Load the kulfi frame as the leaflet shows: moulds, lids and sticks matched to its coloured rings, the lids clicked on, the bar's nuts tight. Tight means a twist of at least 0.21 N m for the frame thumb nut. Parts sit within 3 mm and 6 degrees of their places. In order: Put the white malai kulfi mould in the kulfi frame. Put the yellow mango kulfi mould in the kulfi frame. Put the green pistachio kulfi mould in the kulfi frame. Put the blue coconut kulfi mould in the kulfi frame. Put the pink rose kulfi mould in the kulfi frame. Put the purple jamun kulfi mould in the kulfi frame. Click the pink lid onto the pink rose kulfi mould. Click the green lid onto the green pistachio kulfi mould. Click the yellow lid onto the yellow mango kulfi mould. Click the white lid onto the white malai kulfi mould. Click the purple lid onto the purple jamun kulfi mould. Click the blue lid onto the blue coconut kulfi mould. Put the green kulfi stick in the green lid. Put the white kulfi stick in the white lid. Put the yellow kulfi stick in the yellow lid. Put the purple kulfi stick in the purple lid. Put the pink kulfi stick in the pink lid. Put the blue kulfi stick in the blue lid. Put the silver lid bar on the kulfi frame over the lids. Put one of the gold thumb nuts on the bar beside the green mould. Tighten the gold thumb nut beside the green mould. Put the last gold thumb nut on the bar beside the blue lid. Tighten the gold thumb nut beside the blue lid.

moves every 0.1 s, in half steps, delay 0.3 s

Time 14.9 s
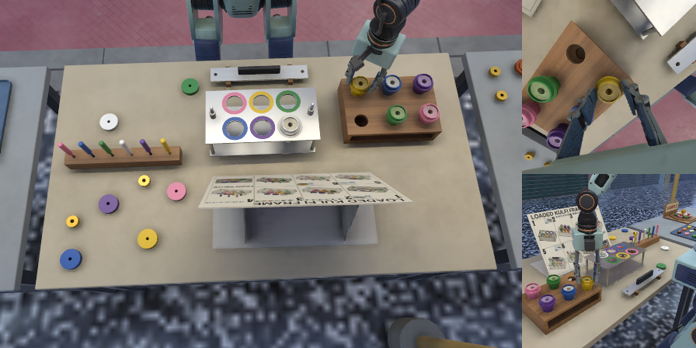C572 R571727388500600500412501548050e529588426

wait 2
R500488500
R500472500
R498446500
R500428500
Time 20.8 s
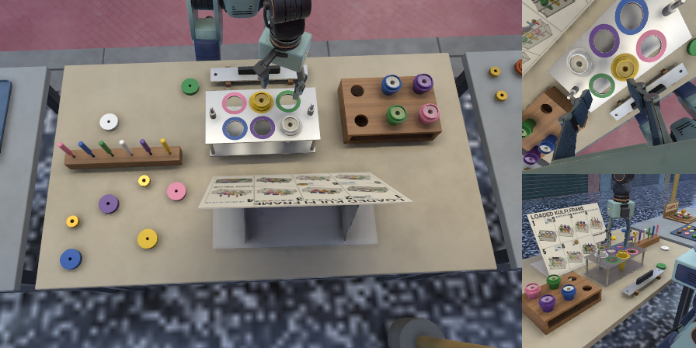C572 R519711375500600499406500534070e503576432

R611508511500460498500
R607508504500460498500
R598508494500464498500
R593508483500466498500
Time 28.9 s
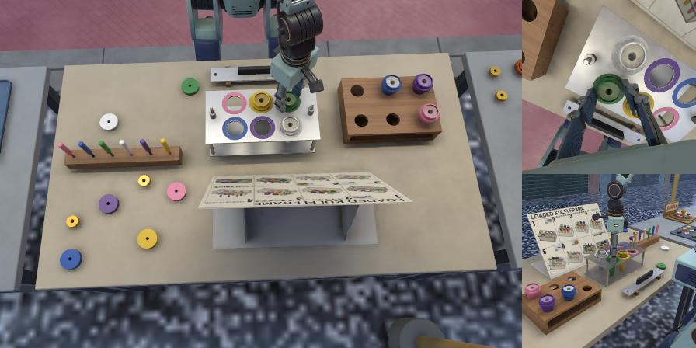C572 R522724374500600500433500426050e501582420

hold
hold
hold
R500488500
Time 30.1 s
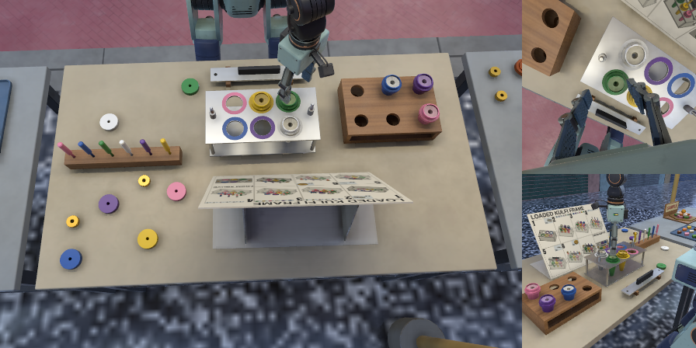C572 R528712377500600500433500426070e500577429

R592512543
R592510541
R591510537
R590510521
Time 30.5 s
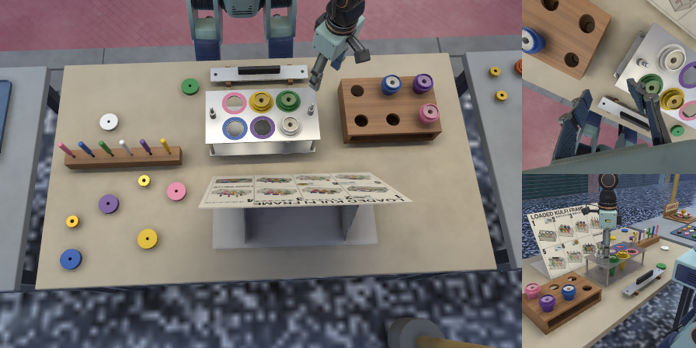C572 R547713386500600500432500426070e507577431

R587508505500502498500
R584506493
R585506487
R581506484
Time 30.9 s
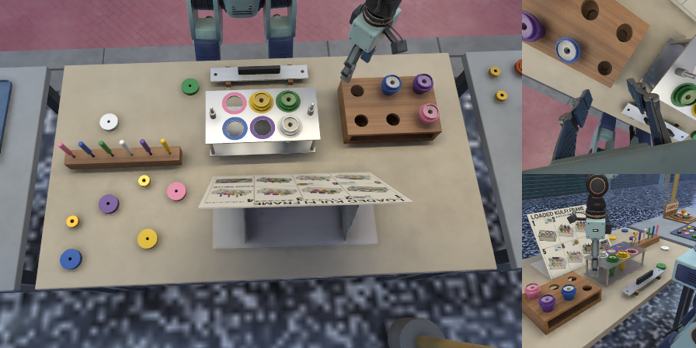C572 R570715392500600500432500427070e520582429

R575506484
R555504490
R534502493
R516500497
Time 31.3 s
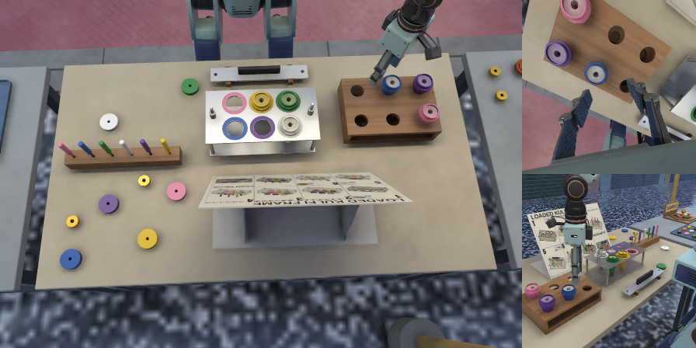C572 R585716389500600500432500427070e528587425

hold
hold
hold
R500508500
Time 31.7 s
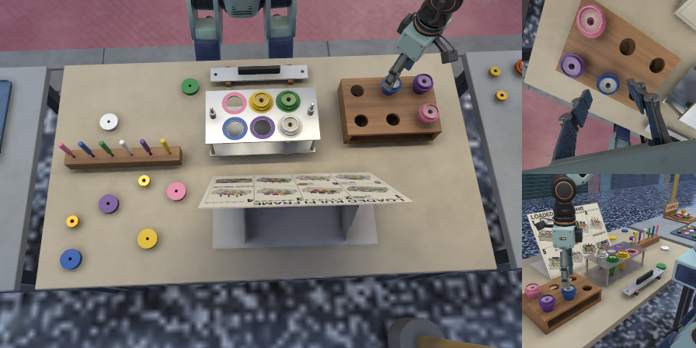C572 R592717388500600500432500427070e533591424

R500516502
R500526504
R498532504
R498530502
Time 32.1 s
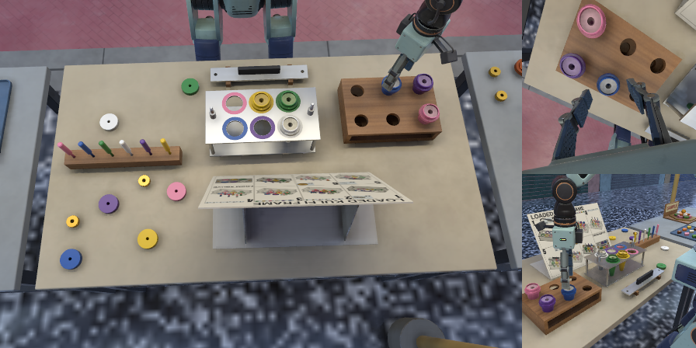C572 R592718388500600500432500427070e533591423

R500526502
R502520500
R500512500
hold
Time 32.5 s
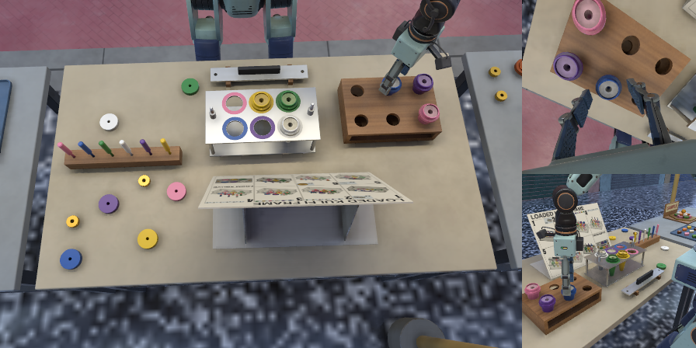C572 R592725389500600500432500427070e536595421

hold
hold
R500500498500500500473
hold
R500500500
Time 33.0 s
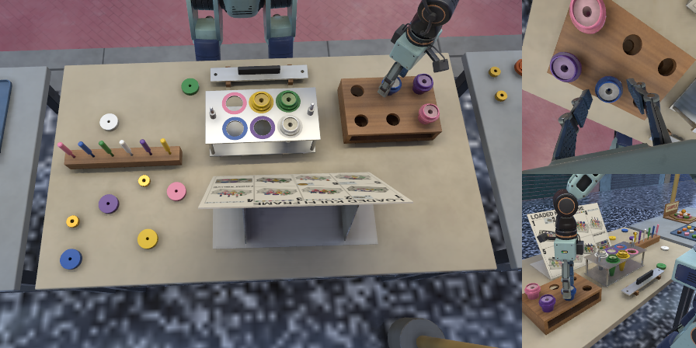C572 R592727389500600500432500427070e536595421

hold
hold
hold
R500500500500500500492
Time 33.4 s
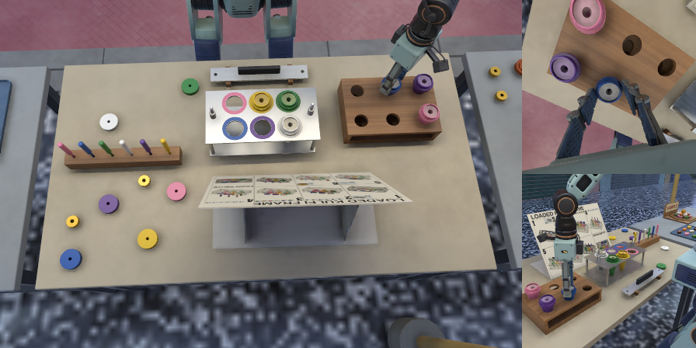C572 R592727389500600500432500427051e536595421

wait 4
R500488500
R500470500
R500444500
R500422500
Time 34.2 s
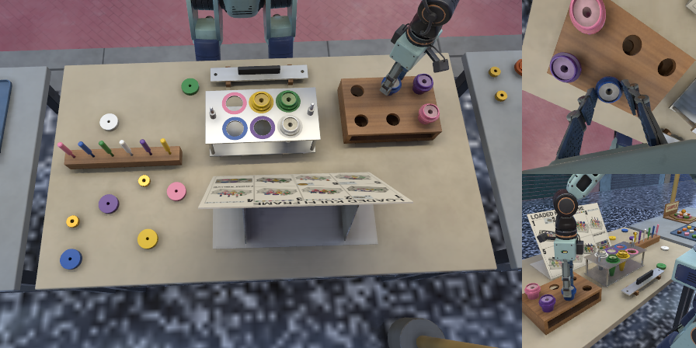C572 R592727389500600500432500427051e536595421

R500410500
R498412500
R490418501
R476428502
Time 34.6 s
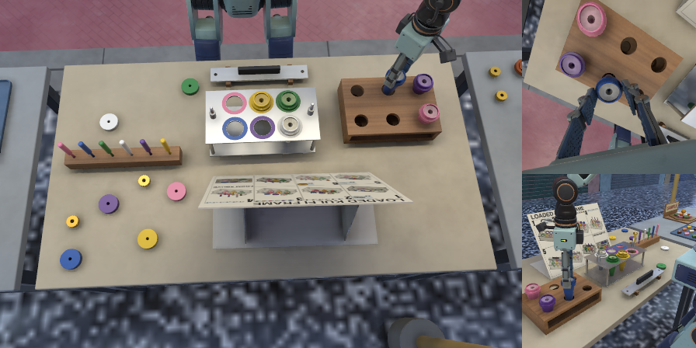C572 R592715389501600499432500427051e532590425

R446452502
R418476501
R398494502502502502500
R392502503
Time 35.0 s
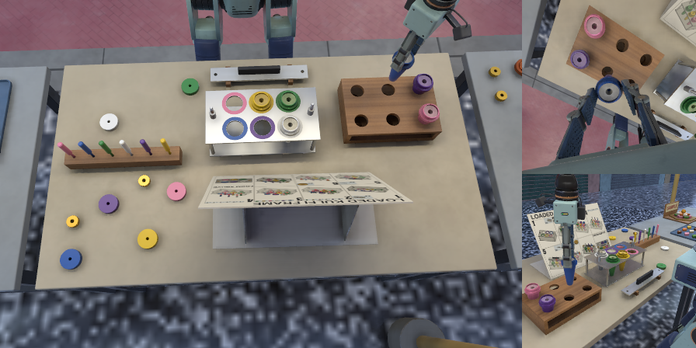C572 R589697389501600499432500427051e524583430

R394504498500502502500
R399502494
R409502485
R422502476
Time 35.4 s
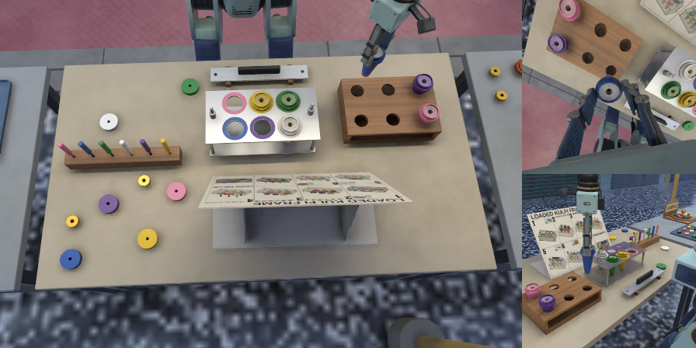C572 R566695389501600500431500428051e509574439

R431504469
R435502467
R437502467500502500500
R437502467
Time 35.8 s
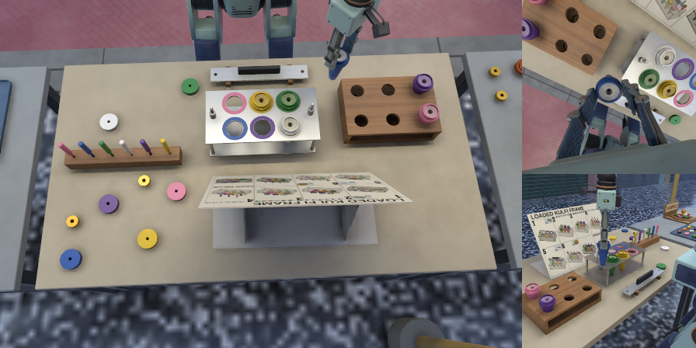C572 R547695385501600500431500428051e502572442

R435502465
R433502465
R435502465
R437502467
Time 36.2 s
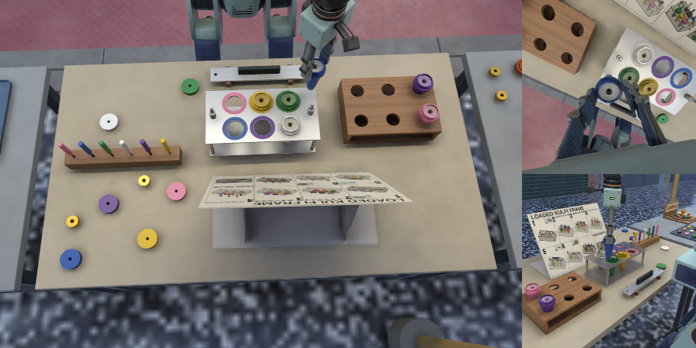C572 R534696379501600500430501428051e500572441

R435502465
R435502465
R437502467500502502500
R437500467
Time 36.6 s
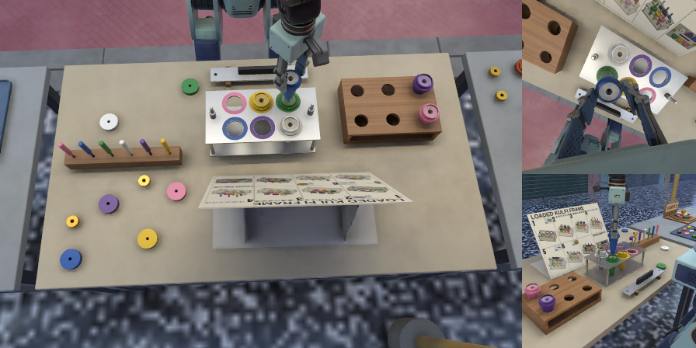C572 R518697371501600500430501428051e496573437

R435500465
R435502467
R439502467
R443502468
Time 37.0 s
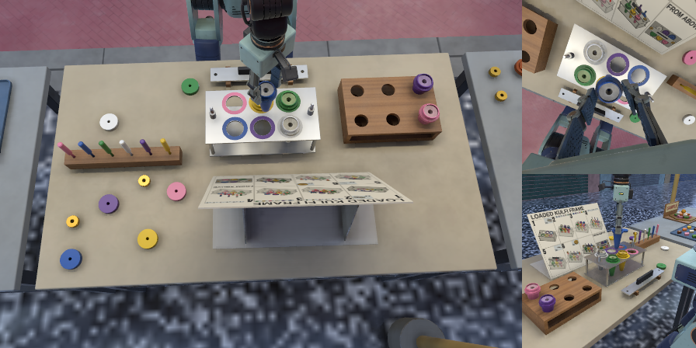C572 R505697364500600500430500429051e494574434

R456500477498502500500
R473500486
hold
R498500498
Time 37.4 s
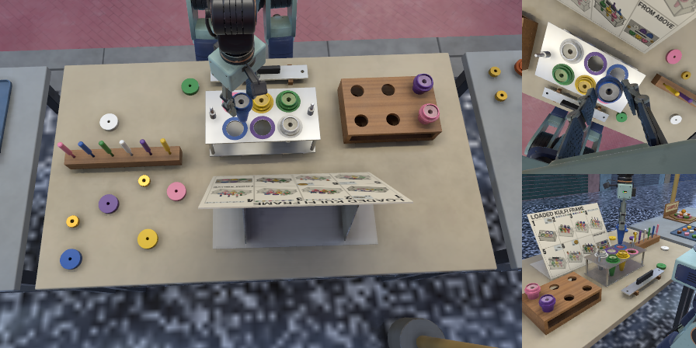C572 R492697357500600500430500429051e490576429

hold
hold
R500514498
R500532498
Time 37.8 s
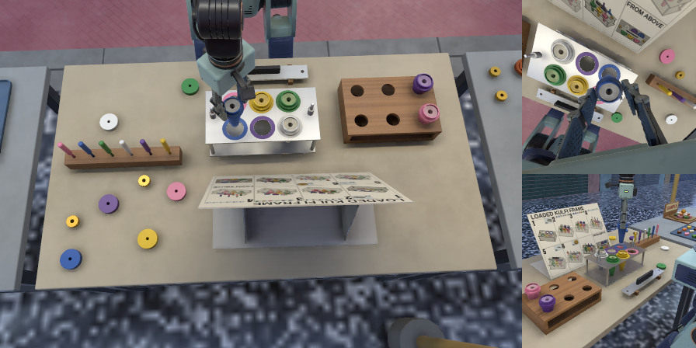C572 R488698355500600500429500430051e489577428

R500556498
R500572500
R500578500
R500572500
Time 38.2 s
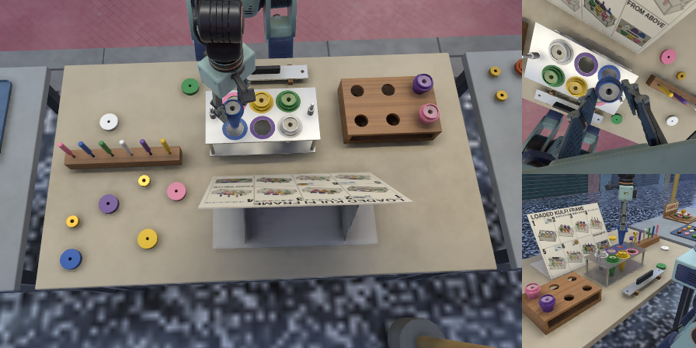C572 R488701355500600500429500430051e489578426

R500558500
R500542500
R500526500
R500514502
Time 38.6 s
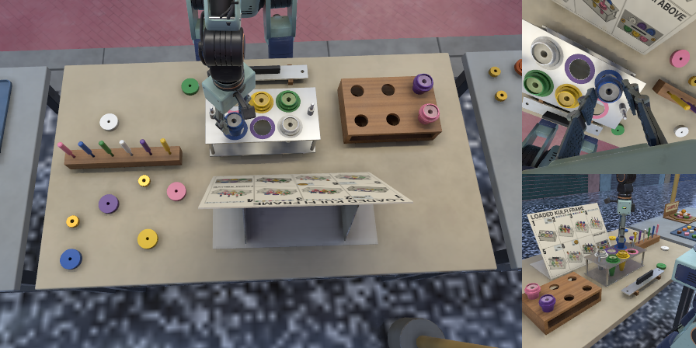C572 R488719355500600500429500430051e488585414

R500504500
hold
R500502500
hold
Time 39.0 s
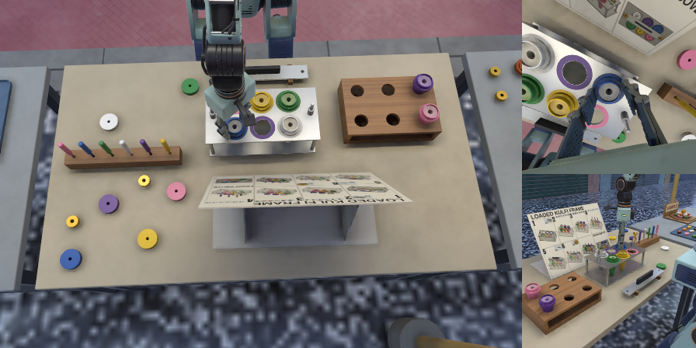C572 R488724355500600499429499430051e488586412

R500502500502500498515
R500502500502500498512
hold
hold
hold
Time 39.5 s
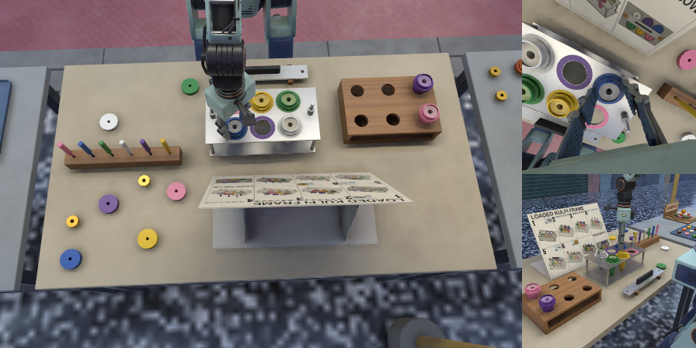C572 R488724355500600500429500430053e488586412

hold
R500486500
R504472498
R519460490500504500500
R538458479500508502508
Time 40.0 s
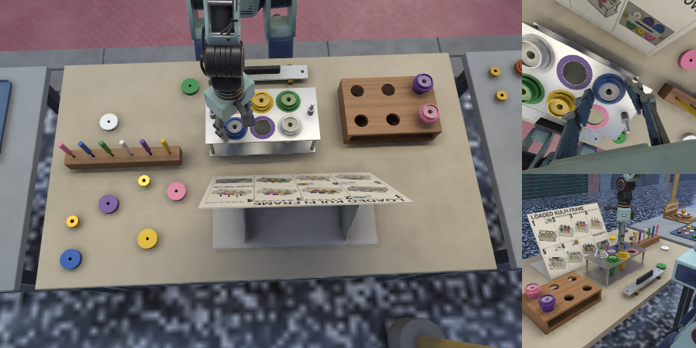C572 R488724355501600500429501430063e488586412

R563472463500516502500
R585488453500522500500
R593498457500522500500
R593500464500522500500
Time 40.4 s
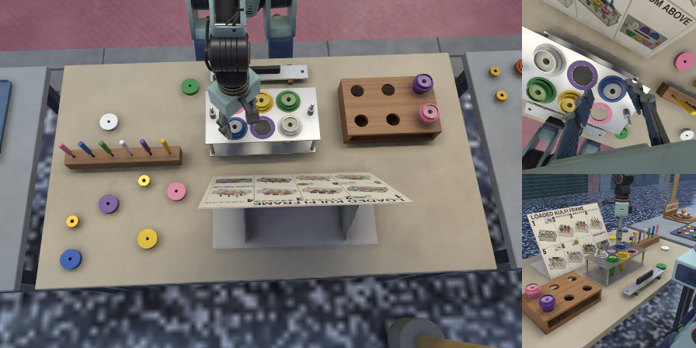C572 R494716351500600500426500433065e492584414

R591502487500522498500
R593502507500520498500
R588500517498520500500
R590500521498520500500
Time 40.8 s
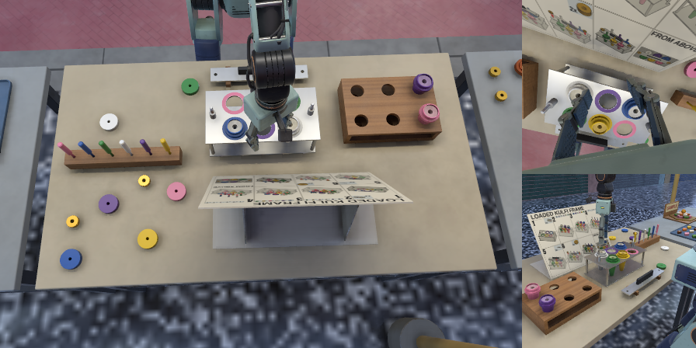C572 R511715343500600500417500445071e500588410

R588502523500520498500
R586502523500518498500
R586502523500518500500
R588502523500520500500
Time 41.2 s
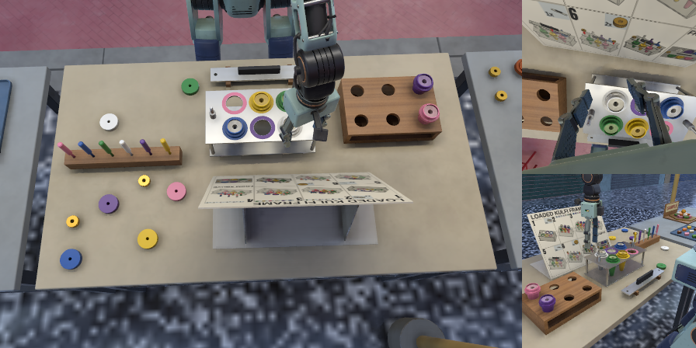C572 R532715346500600500409500459071e510589412

R590500523500520500500e551514514
R588500523500520500500e551516514
R588502523500518498500e547516512
R588502521500518498500
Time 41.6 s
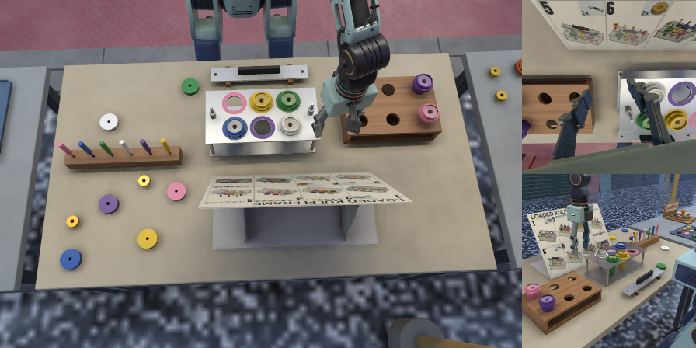C572 R553716351500600500403500475071e523592415

R588502521500520498500
R590500521500520500500
R588500523500520500500
R590502523500520498500
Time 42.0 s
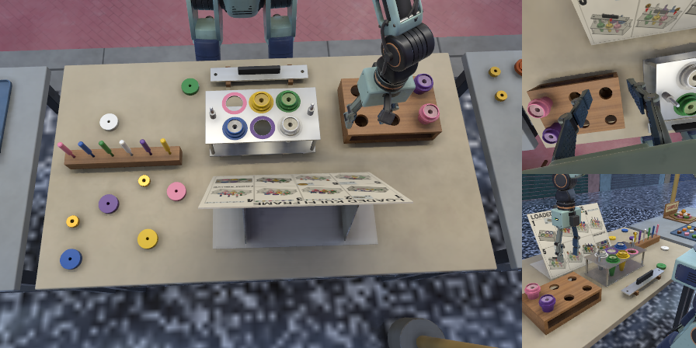C572 R571716356500600500401500487071e531595417

R588502523500518498500
R588502523500518500500
R586502521500518500500
R578502520500518498500
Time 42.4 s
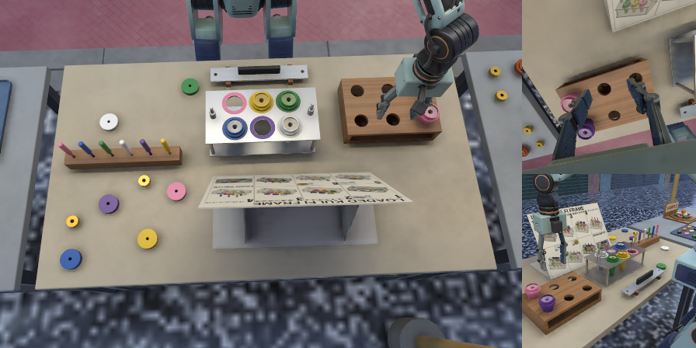C572 R590716361500600500400500503071e542601419

R559500515500514498500
R537500509500508498500
R516500503
R504500500
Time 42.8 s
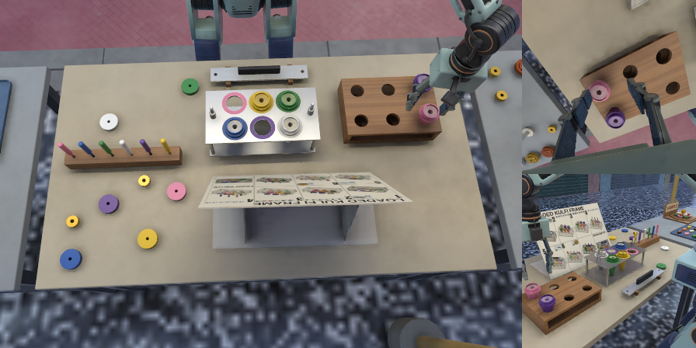C572 R609716365500600500401500517071e551610421

R500500500
hold
hold
R500508500
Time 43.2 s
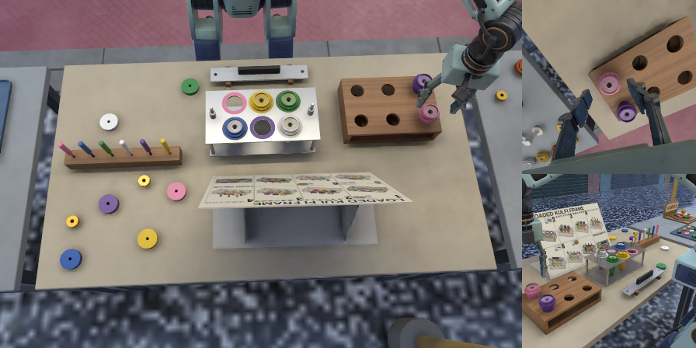C572 R614716367500600500402500520071e553612422

R500516502
R502528502
R502534504
R500534502498500502500
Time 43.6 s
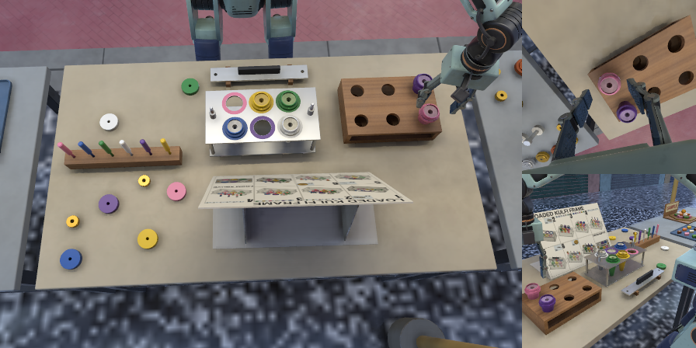C572 R614718367501600500402501520071e554612422

R500528502
R500518500500500500500
R500512500
R500506498
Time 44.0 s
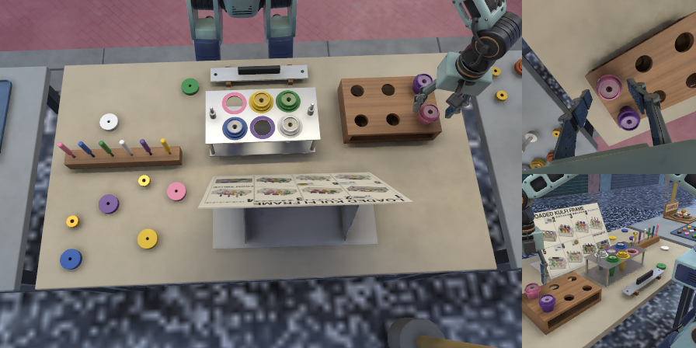C572 R614724367500600500402500520071e555615421

R500502500
hold
R500498500500500500472
hold
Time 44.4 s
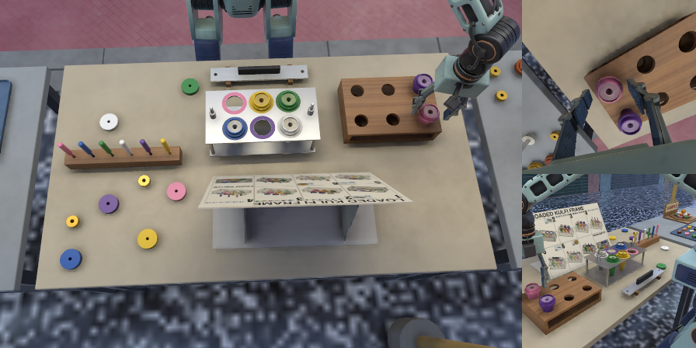C572 R614727367500600500402500520071e556617421

R500500500
hold
hold
hold
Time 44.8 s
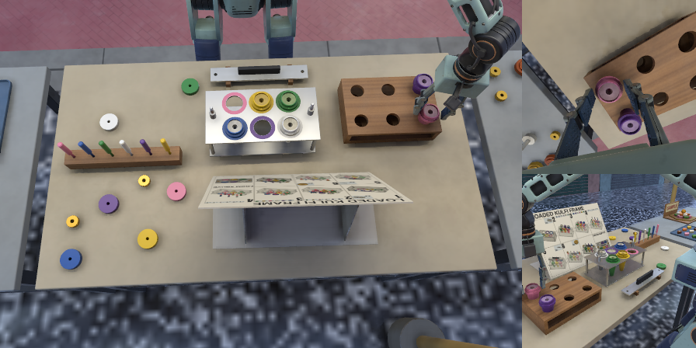C572 R614727367500600500402500520052e556617421

hold
hold
R500488500
R500472500
R500446500
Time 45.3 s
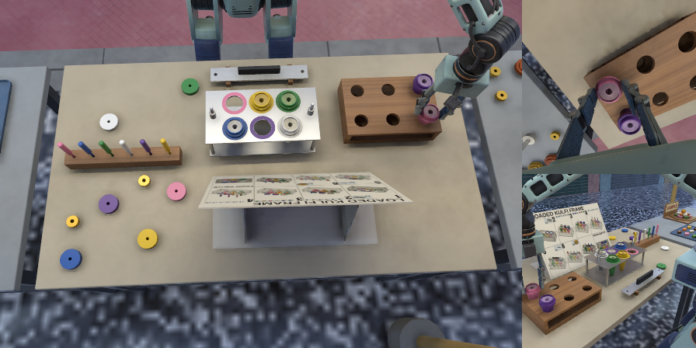C572 R614727367500600500402500520050e556617421

R500426500
R500412500
R498412500
R492418503
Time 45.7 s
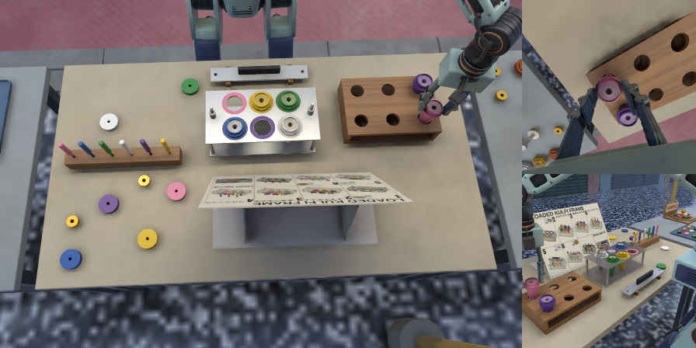C572 R614716367500600500402500520050e554612422

R482426503500502500500
R454448506500506500500
R427472510500510500500
R405490514500512500500
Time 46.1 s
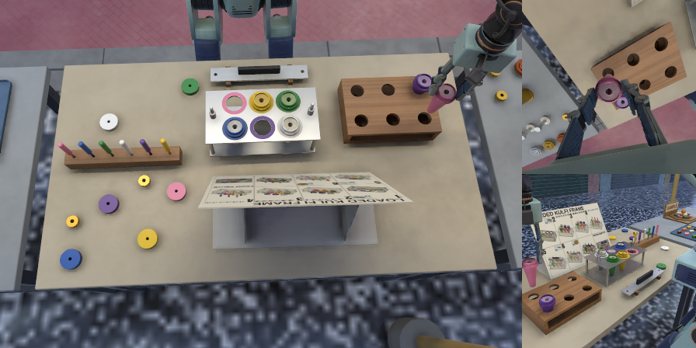C572 R612698368500600500402500521050e549604425

R395498516502512502500
R393502519502512502500
R393502517500512502500
R389502517500512502500
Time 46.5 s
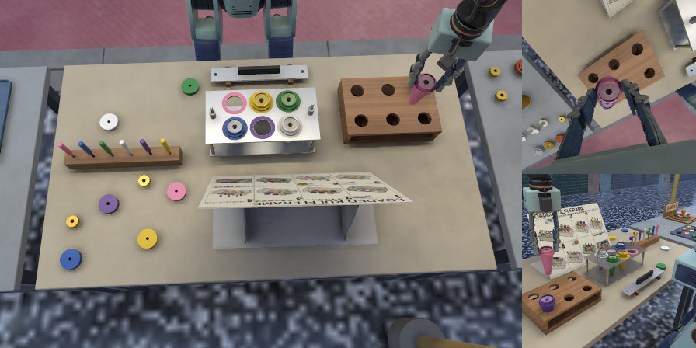C572 R596694370501600499404501528050e541593430

R391502517502512502500
R393504515502512502500e452470526
R393502515502512502500
R395500516500514502500
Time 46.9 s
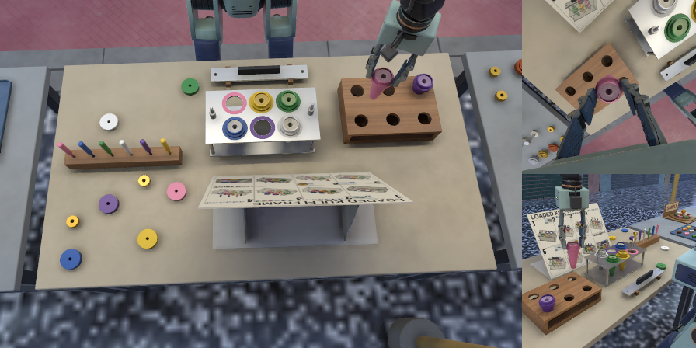C572 R572695374501600499407501537050e527582435

R393502517500514502500
R391504517500512502500
R393502515500512502500
R395502514502512500500
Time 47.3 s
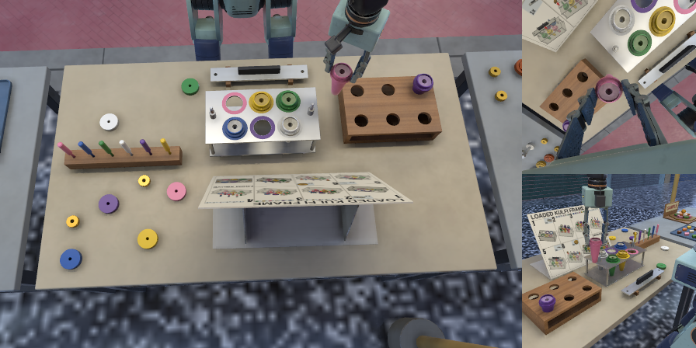C572 R548696377501600499411501546050e516576441

R399502512502512502500
R408502501500512502500
R419502490500510502500
R428502484500508502500
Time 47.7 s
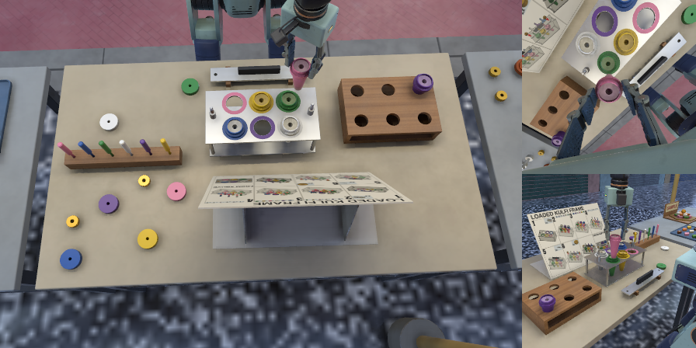C572 R525696381501600500416501554050e504572446

R432502481500508502500
R432502479500508500500
R434502479500508500500
R436502481500508502500
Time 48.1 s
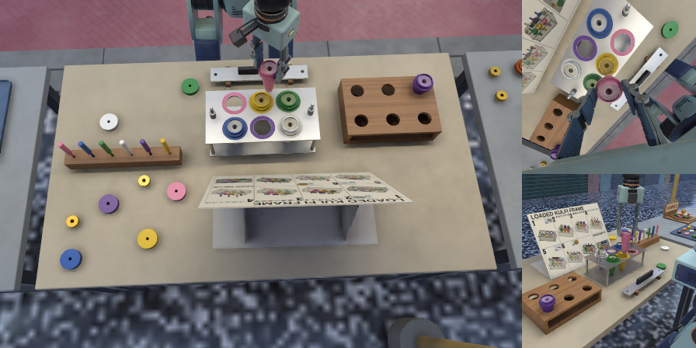C572 R507697379500600500420501560050e499571447

R438502483500508502500
R455500486
R471500490498504500500
R488500497
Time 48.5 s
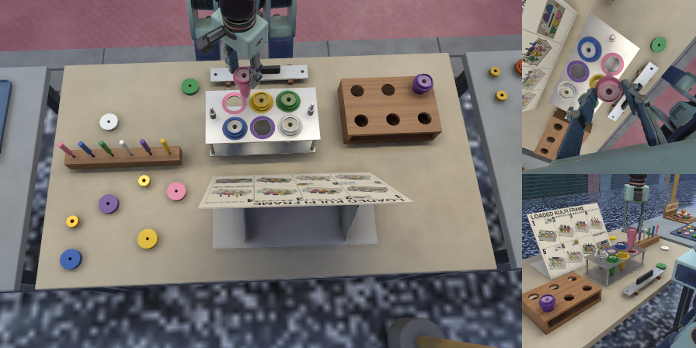C572 R493697375500600500424500565050e498571443

hold
hold
hold
R500514498
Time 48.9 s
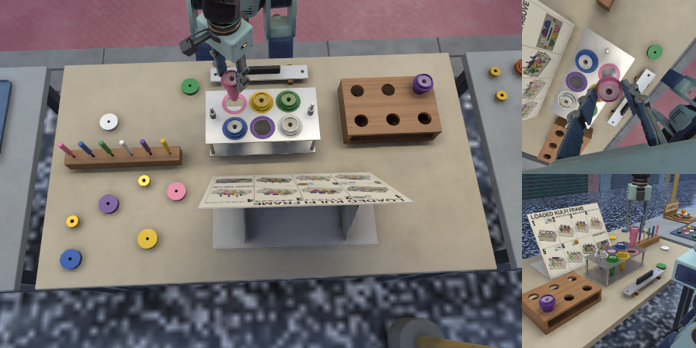C572 R487697373500600499425501567050e497572441

R498532498
R498556498
R498572498
R498578498
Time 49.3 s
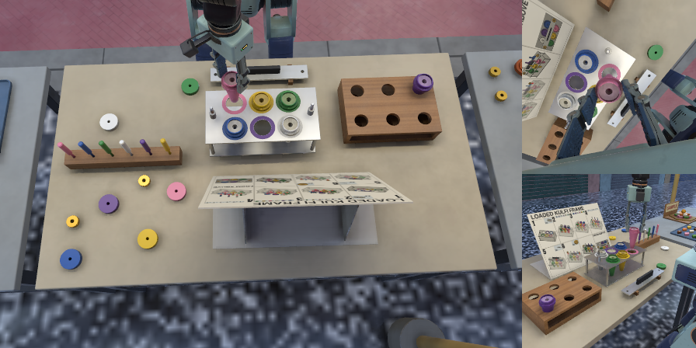C572 R487701373500600500425500566050e498573439

R500572500
R500556502500500500500
R500538500
R500524500
